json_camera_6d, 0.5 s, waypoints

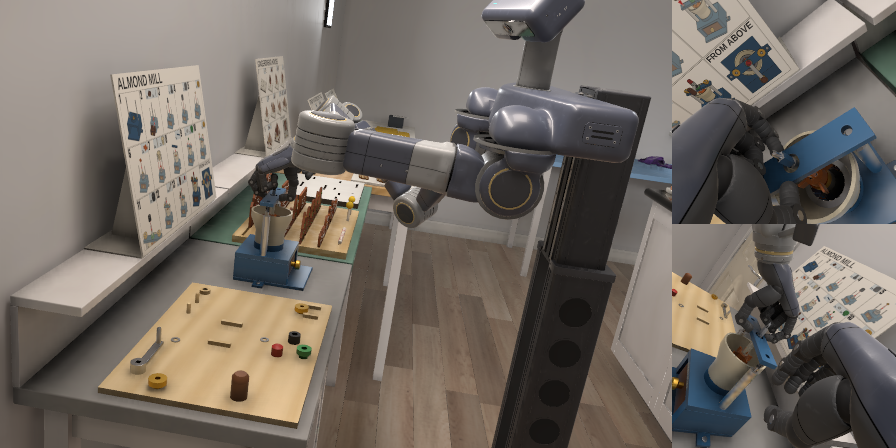R -73 -129 1536, -38 90 -20, -32 -33 -89, 20, tips 15 30 124, 21 64 125, 4 64 125, -12 65 122, -28 67 109. L -142 -50 1382, -13 93 33, 99 16 -6, 15, tips 17 -26 107, 18 -66 108, 6 -45 63, -11 -43 56, -22 -42 51. Base. Camera 549, 13 -95 -29
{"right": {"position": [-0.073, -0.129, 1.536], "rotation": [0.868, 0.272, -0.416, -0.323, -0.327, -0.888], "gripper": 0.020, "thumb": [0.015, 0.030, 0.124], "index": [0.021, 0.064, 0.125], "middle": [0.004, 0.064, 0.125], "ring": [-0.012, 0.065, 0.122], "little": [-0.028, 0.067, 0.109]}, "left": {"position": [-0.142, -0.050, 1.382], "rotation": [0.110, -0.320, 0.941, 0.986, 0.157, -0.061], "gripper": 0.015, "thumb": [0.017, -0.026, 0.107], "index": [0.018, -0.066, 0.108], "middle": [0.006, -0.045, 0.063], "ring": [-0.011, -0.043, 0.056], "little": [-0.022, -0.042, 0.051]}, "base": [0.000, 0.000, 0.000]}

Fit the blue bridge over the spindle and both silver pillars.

{"right": {"position": [-0.073, -0.129, 1.536], "rotation": [0.868, 0.273, -0.416, -0.323, -0.326, -0.888], "gripper": 0.020, "thumb": [0.015, 0.029, 0.124], "index": [0.021, 0.064, 0.125], "middle": [0.004, 0.065, 0.125], "ring": [-0.012, 0.065, 0.122], "little": [-0.028, 0.067, 0.109]}, "left": {"position": [-0.143, -0.044, 1.384], "rotation": [0.110, -0.320, 0.941, 0.986, 0.157, -0.061], "gripper": 0.000, "thumb": [0.017, -0.032, 0.103], "index": [0.019, -0.057, 0.104], "middle": [0.007, -0.045, 0.063], "ring": [-0.011, -0.043, 0.055], "little": [-0.022, -0.042, 0.051]}, "base": [0.000, 0.000, 0.000]}
